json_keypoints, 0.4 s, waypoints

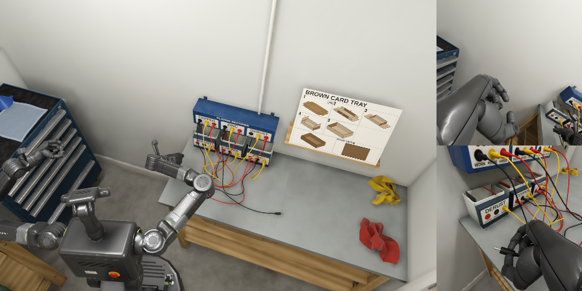R 591 -212 106, 53 12 -84, 23 -97 0, 1, tips 17 35 106, 19 57 108, 6 45 63, -10 43 56, -22 42 51. L 427 260 372, 30 -85 -42, -94 -34 0, 10, tips 17 -29 106, 18 -65 108, 6 -43 74, -10 -40 66, -21 -39 60. Base. Camera -404 -536 1602, 59 5 -81, 7 -100 -1
{"right": {"points": [527.3, -226.3, 206.3, 588.5, -201.5, 105.6, 593.3, -222.1, 105.6], "thumb": [16.8, 34.7, 105.7], "index": [18.5, 56.5, 107.6], "middle": [6.4, 45.1, 62.5], "ring": [-10.3, 43.4, 55.6], "little": [-22.1, 41.9, 50.9]}, "left": {"points": [390.2, 362.6, 422.2, 412.8, 255.2, 371.6, 440.6, 265.1, 371.5], "thumb": [17.3, -29.4, 106.2], "index": [17.5, -64.8, 107.7], "middle": [5.8, -43.1, 74.3], "ring": [-9.6, -40.2, 66.2], "little": [-21.0, -39.0, 59.5]}, "base": [0.0, 0.0, 0.000]}

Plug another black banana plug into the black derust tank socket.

{"right": {"points": [624.7, -242.2, 170.2, 684.0, -235.4, 65.6, 683.0, -255.4, 65.6], "thumb": [18.9, 50.2, 97.2], "index": [21.7, 41.4, 98.3], "middle": [6.4, 44.4, 62.7], "ring": [-10.4, 43.7, 55.3], "little": [-20.9, 40.2, 51.6]}, "left": {"points": [390.2, 362.6, 422.2, 412.8, 255.2, 371.6, 440.6, 265.1, 371.6], "thumb": [17.6, -29.1, 106.1], "index": [17.1, -65.0, 107.6], "middle": [5.7, -43.2, 74.6], "little": [-20.7, -38.9, 59.5]}, "base": [-0.1, -0.3, 0.000]}
